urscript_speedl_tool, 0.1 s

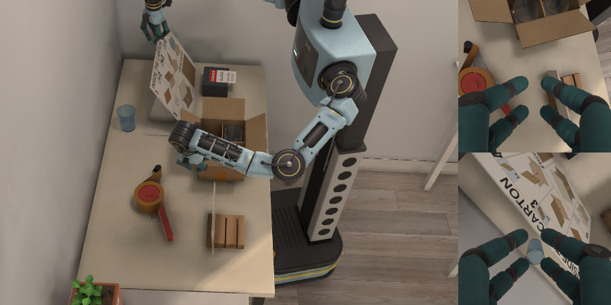R -207 1263 1616, 0 100 0, 79 0 -61, 12, tips 18 -14 131, 19 14 131, -19 14 131, -19 -14 131. L -31 1319 1056, 16 94 31, 95 -7 -29, 12, tips 18 14 131, 19 -14 131, -19 -14 131, -19 14 131. Base. Camera 1609, 4 77 64, 100 -6 0

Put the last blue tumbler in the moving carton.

speedl(in_tool([0.000, 0.000, 0.000, 0.00, 0.00, 0.00]), a=5) # right
rq_move(228) # right
set_thumb([0.000, 0.000, 0.000]) # right
set_index([0.000, 0.000, 0.000]) # right
set_middle([0.000, 0.000, 0.000]) # right
set_ring([0.000, 0.000, 0.000]) # right
speedl(in_tool([0.000, 0.000, 0.000, 0.00, 0.00, 0.00]), a=5) # left
rq_move(227) # left
set_thumb([0.000, 0.000, 0.000]) # left
set_index([0.000, 0.000, 0.000]) # left
set_middle([0.000, 0.000, 0.000]) # left
set_ring([0.000, 0.000, 0.000]) # left
set_base([0.052, -0.064, 0.53])
